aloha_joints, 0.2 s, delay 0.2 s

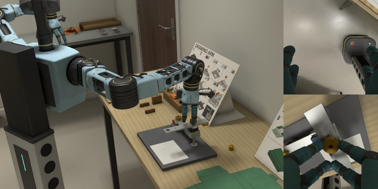R joints 84 115 -83 107 97 -94 137, 267 -551 134, -5 7 -100, -82 -58 0, 20, tips 19 -17 131, 19 18 131, -19 7 127, -19 -6 127. L joints -2 121 11 98 -58 93 -78, 406 427 290, 0 0 -100, 0 -100 0, 112, tips 19 66 131, 19 -66 131, -19 -66 131, -19 66 131. Torso joints 645. Base. Camera -816 -1293 830, 68 61 -40, 64 -76 -8
[-0.043, 2.110, 0.201, 1.702, -1.015, 1.632, -1.353, 1.00, 0.019, 0.066, 0.131, 0.019, -0.066, 0.131, -0.019, -0.066, 0.131, -0.019, 0.066, 0.131, 1.464, 2.013, -1.440, 1.866, 1.691, -1.646, 2.386, 0.18, 0.019, -0.017, 0.131, 0.019, 0.018, 0.131, -0.019, 0.007, 0.127, -0.019, -0.006, 0.127, 0.645, 0.000, 0.000, 0.000]

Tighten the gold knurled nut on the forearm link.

[-0.043, 2.110, 0.201, 1.702, -1.015, 1.632, -1.353, 1.00, 0.019, 0.066, 0.131, 0.019, -0.066, 0.131, -0.019, -0.066, 0.131, -0.019, 0.066, 0.131, 1.442, 2.019, -1.428, 1.871, 1.717, -1.604, 2.815, 0.05, 0.019, -0.015, 0.130, 0.019, 0.014, 0.130, -0.019, 0.006, 0.127, -0.019, -0.005, 0.127, 0.645, 0.000, 0.000, 0.000]
